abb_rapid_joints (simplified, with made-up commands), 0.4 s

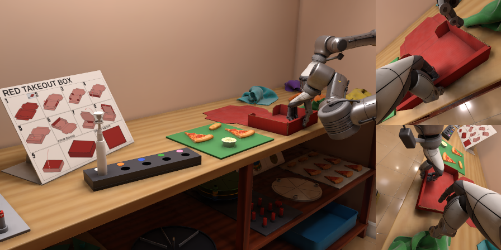R joints 78 64 -76 104 96 -58 -7, 657 -223 996, -10 -19 -98, 47 86 -21, 46, tips 12 8 133, 17 93 134, 6 47 80, -11 44 72. L joints 58 17 -58 95 36 -93 66, 641 -58 905, -19 3 -98, -97 16 19, 4, tips 17 -43 132, 22 -63 134, 7 -63 134, -11 -63 129. Torso joints 728. Base. Camera 175 1434 1360, 55 -78 -30, -82 -58 0
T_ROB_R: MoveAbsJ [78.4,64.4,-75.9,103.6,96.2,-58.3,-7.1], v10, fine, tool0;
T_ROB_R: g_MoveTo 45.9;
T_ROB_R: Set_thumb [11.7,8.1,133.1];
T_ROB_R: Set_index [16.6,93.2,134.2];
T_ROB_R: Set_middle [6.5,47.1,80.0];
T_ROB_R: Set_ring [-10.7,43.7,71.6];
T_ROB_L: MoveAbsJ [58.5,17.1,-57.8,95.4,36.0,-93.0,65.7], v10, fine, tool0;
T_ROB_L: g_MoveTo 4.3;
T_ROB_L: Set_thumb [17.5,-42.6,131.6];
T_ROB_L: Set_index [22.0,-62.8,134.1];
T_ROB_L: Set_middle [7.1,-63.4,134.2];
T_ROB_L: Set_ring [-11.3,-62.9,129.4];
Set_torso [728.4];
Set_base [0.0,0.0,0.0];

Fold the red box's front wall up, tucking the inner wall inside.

T_ROB_R: MoveAbsJ [78.4,64.2,-75.9,103.3,96.3,-58.4,-7.3], v10, fine, tool0;
T_ROB_R: g_MoveTo 46.0;
T_ROB_R: Set_thumb [11.9,8.1,133.2];
T_ROB_R: Set_index [17.0,93.3,134.4];
T_ROB_R: Set_middle [6.4,47.2,80.1];
T_ROB_R: Set_ring [-10.3,43.7,71.0];
T_ROB_L: MoveAbsJ [53.6,19.8,-62.1,103.0,22.5,-89.4,70.3], v80, fine, tool0;
T_ROB_L: g_MoveTo 0.0;
T_ROB_L: Set_thumb [10.5,-69.9,118.5];
T_ROB_L: Set_index [21.7,-43.3,126.3];
T_ROB_L: Set_middle [5.8,-53.0,129.3];
T_ROB_L: Set_ring [-11.3,-59.9,129.4];
Set_base [-0.2,-0.1,0.0];
